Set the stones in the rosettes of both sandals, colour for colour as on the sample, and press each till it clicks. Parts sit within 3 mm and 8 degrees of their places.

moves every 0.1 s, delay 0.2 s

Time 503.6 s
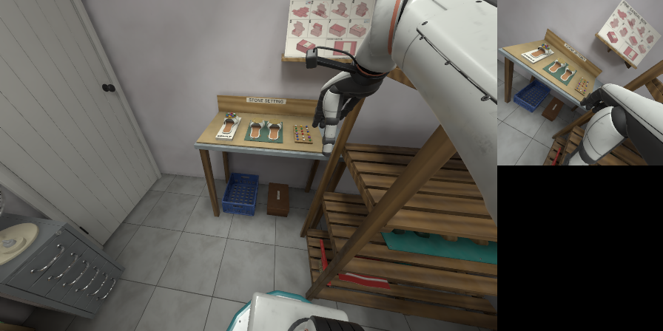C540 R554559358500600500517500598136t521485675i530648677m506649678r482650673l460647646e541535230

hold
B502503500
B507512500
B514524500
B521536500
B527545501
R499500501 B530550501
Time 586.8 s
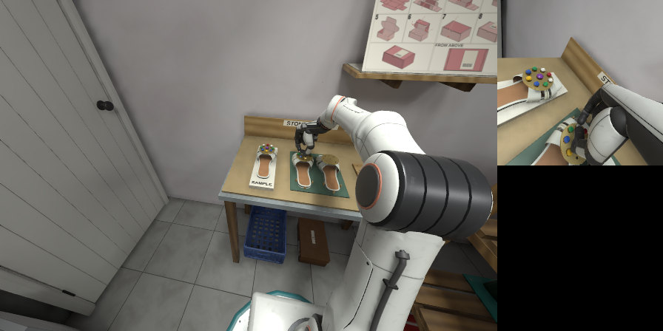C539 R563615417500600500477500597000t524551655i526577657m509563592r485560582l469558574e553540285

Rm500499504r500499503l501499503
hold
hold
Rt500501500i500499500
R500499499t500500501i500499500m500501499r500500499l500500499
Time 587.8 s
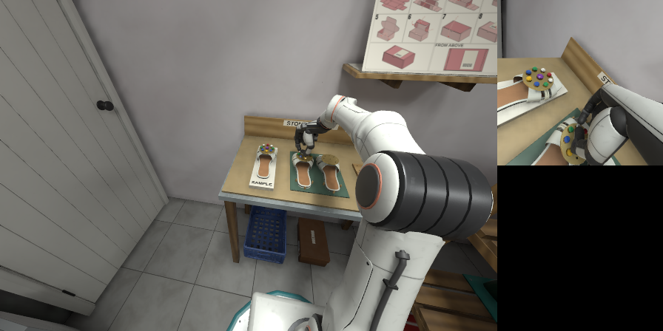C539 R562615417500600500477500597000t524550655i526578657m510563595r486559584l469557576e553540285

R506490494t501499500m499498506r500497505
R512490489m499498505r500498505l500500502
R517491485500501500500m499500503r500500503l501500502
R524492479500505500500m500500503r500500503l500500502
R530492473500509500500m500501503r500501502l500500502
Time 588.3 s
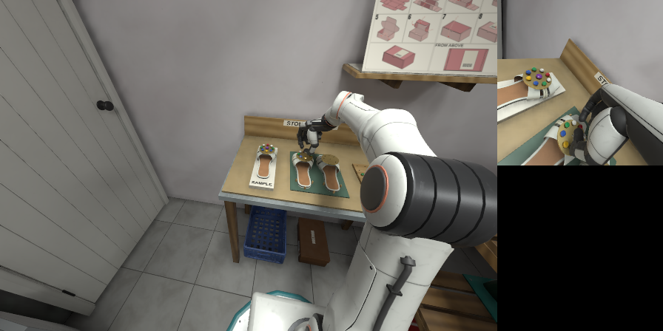C539 R565611414500600500477500597006t524546655i525586657m509561601r486556589l469557578e553539283

R534494469499513500500r500501502l500500502
R536496468499515500500m500501502r500501502l501500502
R537498468499516499500l501500502
R537498467499517499500l501499502
R537500467499517499500
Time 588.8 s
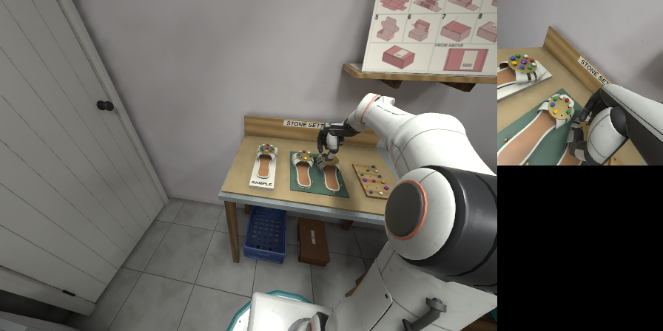C539 R584608399499600501499499600006t525546655i525587657m509561605r486557594l469557582e552535271

R536502467499517499500
R537504467499517499500l500499501
R537505467499517499500
R536508468499516499500
R535511469499516499500
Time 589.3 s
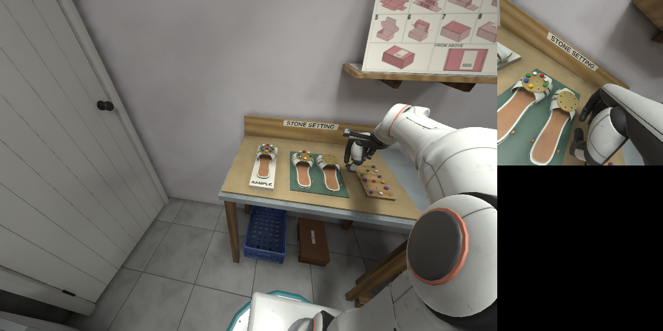C539 R604609381499600501531499595006t525546655i525587657m509561605r486557594l470556584e549533259

R535515470499514499500
R532519472499510499500
R525521478499506499500
R516520486
R508516493
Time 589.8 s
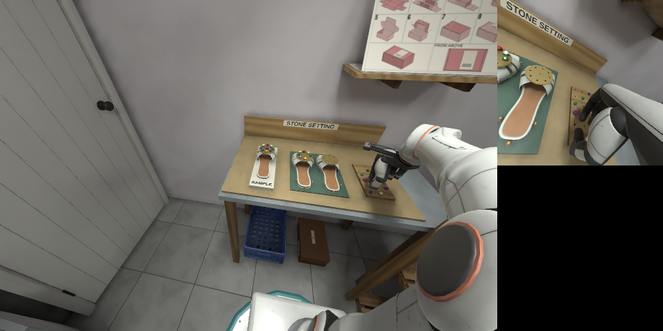C539 R623617366499600501553500585006t525546655i525587657m509561605r486557594l469555585e548533255

R504512496
R501508498
R500504499
hold
hold
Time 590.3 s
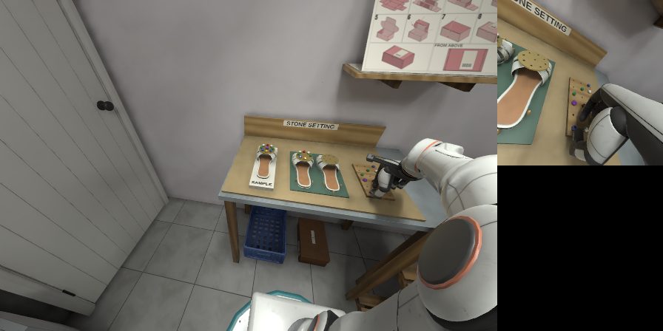C539 R626624363500600500554500584006t525546655i525587657m509561605r486557594l469555585e549533256

hold
hold
hold
R499500500
hold
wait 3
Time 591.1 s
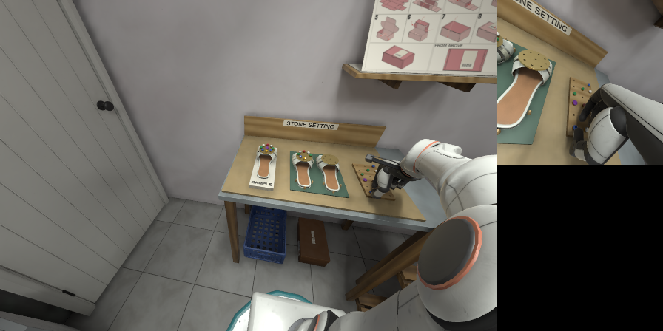C539 R626625363500600500554500584006t525546655i525587657m509561605r486557594l469555585e549533256

R500499500
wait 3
R499505500t500505500i501494500
R498510501
R498508501
Rt500503500i500494500
Rt500499500i500494500
Ri500494499
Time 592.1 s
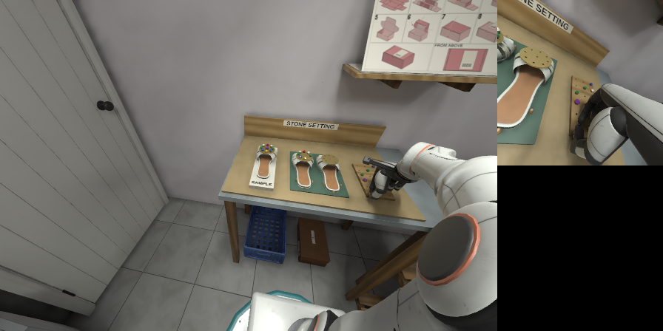C539 R625628364500600500554500584000t524550655i526582657m509561605r486557594l469555585e549533256

Rt500501499i500499499
Rt501504498i501498498m500501498r500500497l501500498
R500500499t501505498m500500495r500500496l501501496
Rt501505498i501497498r500500496
Rt500505498m500500495r500500496l501501496
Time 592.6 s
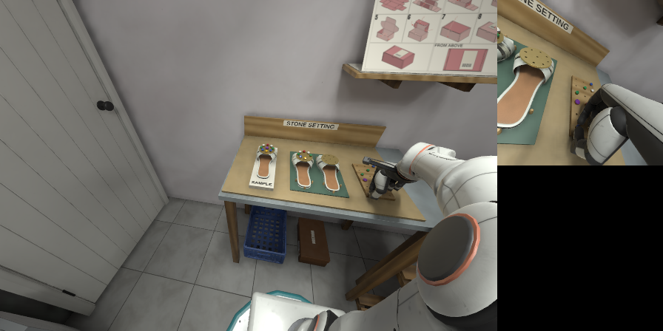C539 R625628364500600500554500584000t524550655i526577657m509561605r486557594l470555584e549533256

Rm500500496r500500496l501501497
Rm500500496r500500496l500501497
R500498500t501505498i500497499m500500496r500501496l500501497
R500495500m500500496r500501496l500501497
R500492500
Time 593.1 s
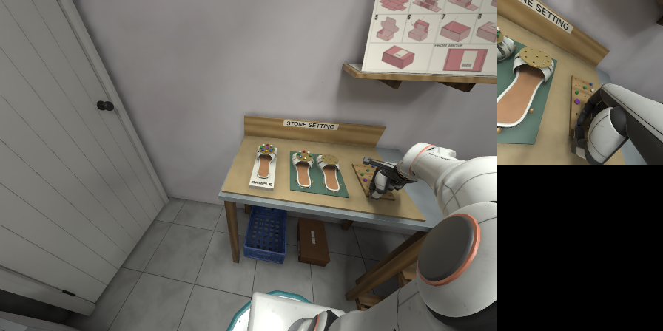C539 R626628363500600500554500584000t524550655i527577656m509562597r486557587l470557578e549533256

R500490500m500501497r499501497l500501498
R498486501
R496481503500499500500
R491478507500496500500r500502499
R485478511499492500500
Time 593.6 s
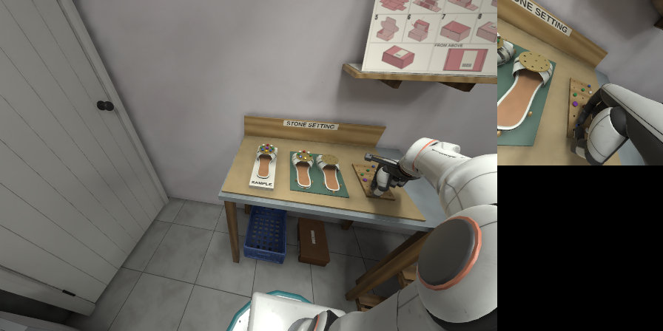C539 R625623364500600500554500584000t524551655i526578657m509563592r486558582l469559574e549533255

R475477519500487500500
R467479526500484500500
R462484530500482501500
R460489531500482501500
R459492532501482501500
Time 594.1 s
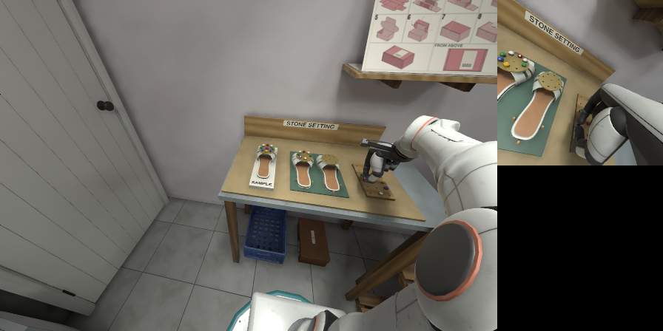C539 R616612371501600500541500591000t524551655i526578657m509563591r486560582l469559574e548533256

R458495532501482501500
R459498532501482501500
R459500532501482501500
R459503533501483502500
R461506531501484502500
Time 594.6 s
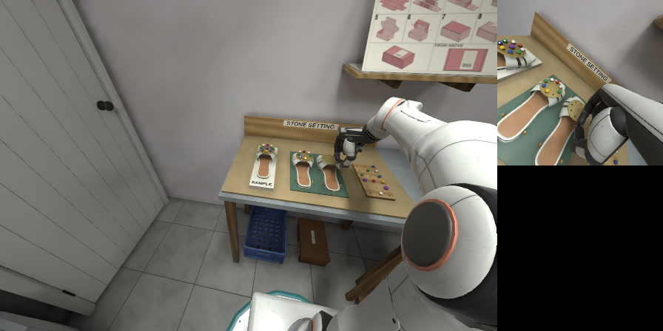C539 R592607389502600499504501600000t524551655i526578657m509563591r486560582l469559574e551534263

R468508525501488501500
R476508518501492501500
R485507511
R492507506501499501500
R497505502
